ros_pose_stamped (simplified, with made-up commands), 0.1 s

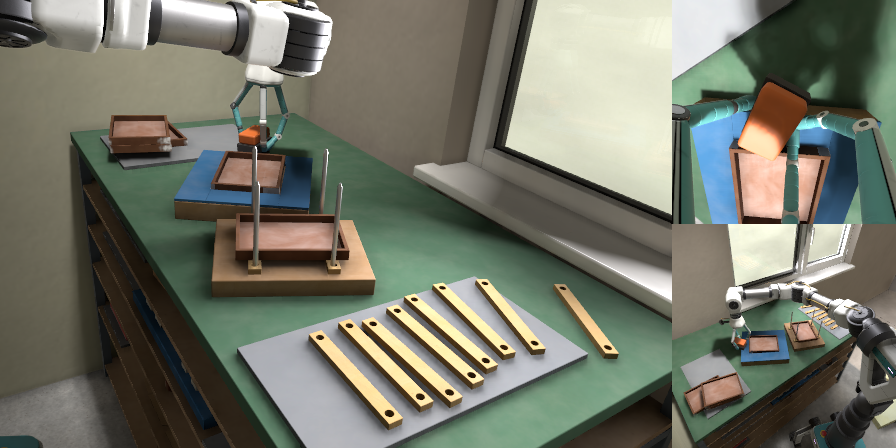R 535 -521 859, -3 5 -100, -55 -83 -2, 36, tips 0 -41 198, 4 16 194, -5 16 194. Base. Camera -722 -491 1290, 88 -16 -44, -14 -99 8
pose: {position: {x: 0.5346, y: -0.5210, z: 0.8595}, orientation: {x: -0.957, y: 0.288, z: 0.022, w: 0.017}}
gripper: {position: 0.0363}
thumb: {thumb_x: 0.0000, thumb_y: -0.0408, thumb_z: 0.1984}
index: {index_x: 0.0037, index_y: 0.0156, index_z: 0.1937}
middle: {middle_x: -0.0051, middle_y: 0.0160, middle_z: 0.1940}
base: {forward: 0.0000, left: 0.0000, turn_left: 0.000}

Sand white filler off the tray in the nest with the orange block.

pose: {position: {x: 0.5309, y: -0.5621, z: 0.8610}, orientation: {x: -0.941, y: 0.333, z: 0.053, w: 0.030}}
gripper: {position: 0.0215}
thumb: {thumb_x: 0.0000, thumb_y: -0.0044, thumb_z: 0.1896}
index: {index_x: -0.0063, index_y: -0.0043, index_z: 0.1858}
middle: {middle_x: 0.0019, middle_y: -0.0109, middle_z: 0.1870}
base: {forward: -0.0002, left: 0.0001, turn_left: 0.000}
